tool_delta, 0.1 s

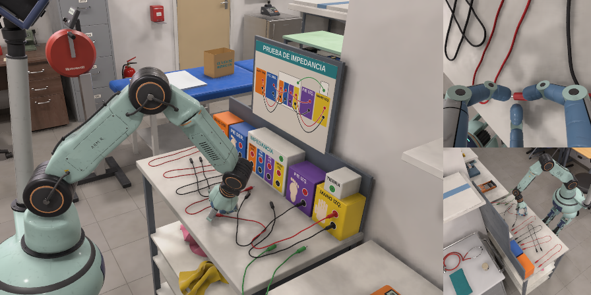R -12 801 1052, -26 87 42, 46 50 -74, 20, tips 0 -18 132, 16 8 132, -16 8 132. Camera 1677, 0 47 88, 100 -1 0

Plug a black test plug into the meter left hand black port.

R500506481499499499501t500500500i500501500m499499500
